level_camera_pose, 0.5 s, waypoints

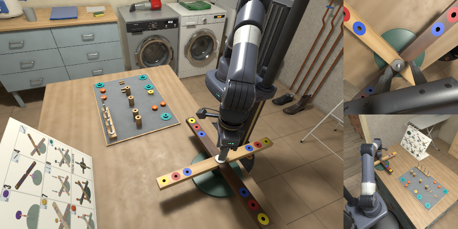R 172 511 386, 0 100 0, 8 0 100, 43. Base. Camera 636, 1 67 74, 100 -2 0
R543628347500600500508500600043 B500500500

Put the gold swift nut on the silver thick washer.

R529624371500600500479500598043
